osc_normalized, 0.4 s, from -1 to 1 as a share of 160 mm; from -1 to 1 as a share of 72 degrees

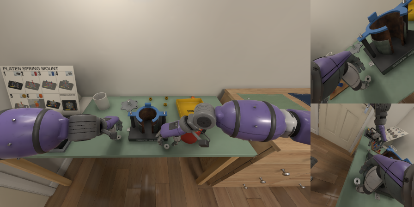R 410 -58 848, 0 0 -100, 18 98 0, 36, tips 15 21 124, 24 73 125, 6 72 125, -10 41 66. L 458 188 853, 0 0 -100, -100 7 0, 36, tips 15 -21 124, 23 -72 125, 6 -73 125, -10 -40 66. Base. Head 0 42. Camera 176 0 1303, 74 0 -67, 0 -100 0

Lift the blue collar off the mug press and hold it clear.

[0.037, -0.281, 0.392, 0.000, -0.003, -0.131, 0.25, 0.000, 0.000, 0.000, 0.000, 0.000, 0.000, 0.000, 0.000, 0.000, 0.000, 0.000, 0.000, 0.015, -0.018, 0.596, -0.001, -0.002, 0.014, 0.30, 0.000, -0.012, 0.000, 0.000, 0.007, 0.000, 0.000, 0.013, 0.000, 0.000, 0.000, 0.000, 0.000, 0.000, 0.000, 0.000, 0.000]
